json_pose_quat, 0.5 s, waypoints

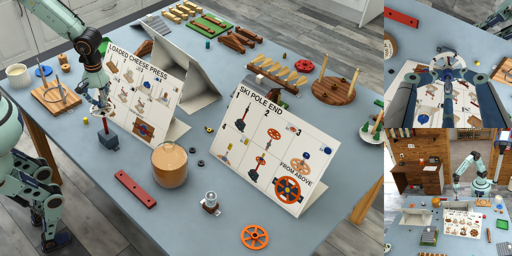R 338 -295 219, 0 0 -100, -3 100 0, 21, tips 0 -19 145, 16 8 145, -16 10 145. Base. Camera 42 -1421 1169, 37 61 -70, 85 -52 0
{"arm": {"position": [0.338, -0.295, 0.219], "rotation": [0.002, 0.017, -1.000, -0.002], "gripper": 0.021, "thumb": [0.000, -0.019, 0.145], "index": [0.016, 0.008, 0.145], "middle": [-0.016, 0.010, 0.145]}, "base": [0.000, 0.000, 0.000]}

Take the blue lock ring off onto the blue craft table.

{"arm": {"position": [0.339, -0.296, 0.222], "rotation": [0.003, 0.284, -0.959, -0.001], "gripper": 0.007, "thumb": [0.000, -0.010, 0.141], "index": [0.002, 0.002, 0.138], "middle": [-0.004, 0.003, 0.139]}}
